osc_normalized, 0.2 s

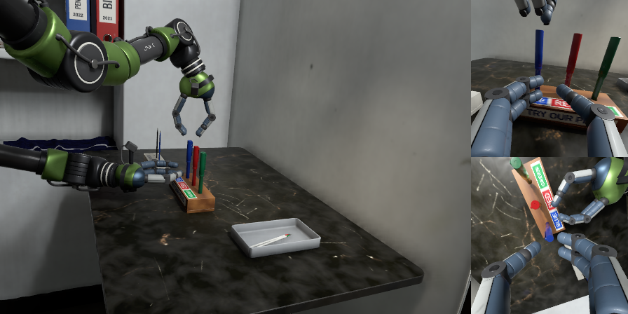R 566 255 931, -7 -3 -100, -98 21 6, 23, tips 0 -21 146, 12 20 147, -12 19 147. L 520 223 826, 98 20 0, 20 -98 0, 18, tips 0 18 146, 12 -17 147, -12 -17 147. Base. Camera 347 -709 1161, 33 90 -29, 95 -31 9

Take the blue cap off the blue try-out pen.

[0.000, 0.000, 0.000, 0.000, 0.000, 0.000, 0.63, 0.000, 0.000, 0.000, 0.000, 0.000, 0.000, 0.000, 0.000, 0.000, 0.003, 0.047, -0.024, -0.004, 0.002, 0.033, 0.71, 0.000, 0.000, 0.000, 0.000, 0.000, 0.000, 0.000, 0.000, 0.000, 0.000, 0.000, 0.000]
